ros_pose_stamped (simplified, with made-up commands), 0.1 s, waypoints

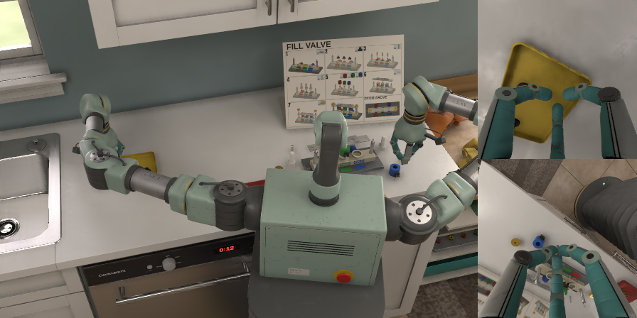R 411 -249 139, 0 0 -100, -45 89 0, 3, tips 0 -9 146, 9 5 146, -8 4 146. L 406 676 23, -1 0 -100, 22 98 0, 20, tips 0 18 133, 15 -9 133, -16 -9 132. Base. Camera -871 69 1312, 72 10 -69, 12 -99 -2
right_pose: {position: {x: 0.4106, y: -0.2490, z: 0.1391}, orientation: {x: 0.231, y: -0.973, z: 0.001, w: 0.000}}
right_gripper: {position: 0.0028}
right_thumb: {thumb_x: 0.0000, thumb_y: -0.0089, thumb_z: 0.1462}
right_index: {index_x: 0.0086, index_y: 0.0047, index_z: 0.1461}
right_middle: {middle_x: -0.0083, middle_y: 0.0043, middle_z: 0.1460}
left_pose: {position: {x: 0.4057, y: 0.6759, z: 0.0232}, orientation: {x: -0.110, y: -0.994, z: -0.002, w: 0.003}}
left_gripper: {position: 0.0195}
left_thumb: {thumb_x: 0.0000, thumb_y: 0.0179, thumb_z: 0.1328}
left_index: {index_x: 0.0154, index_y: -0.0086, index_z: 0.1326}
left_middle: {middle_x: -0.0156, middle_y: -0.0085, middle_z: 0.1324}
base: {forward: 0.0000, left: 0.0000, turn_left: 0.000}

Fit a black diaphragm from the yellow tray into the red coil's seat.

right_pose: {position: {x: 0.4112, y: -0.2491, z: 0.1388}, orientation: {x: 0.231, y: -0.973, z: 0.002, w: 0.002}}
right_gripper: {position: 0.0000}
right_thumb: {thumb_x: -0.0010, thumb_y: -0.0001, thumb_z: 0.1413}
right_index: {index_x: -0.0006, index_y: -0.0012, index_z: 0.1410}
right_middle: {middle_x: 0.0019, middle_y: -0.0023, middle_z: 0.1393}
left_pose: {position: {x: 0.4057, y: 0.6745, z: 0.0159}, orientation: {x: -0.116, y: -0.993, z: 0.001, w: 0.003}}
left_gripper: {position: 0.0191}
left_thumb: {thumb_x: 0.0000, thumb_y: 0.0172, thumb_z: 0.1320}
left_index: {index_x: 0.0156, index_y: -0.0088, index_z: 0.1327}
left_middle: {middle_x: -0.0153, middle_y: -0.0086, middle_z: 0.1323}
base: {forward: 0.0001, left: -0.0003, turn_left: 0.000}
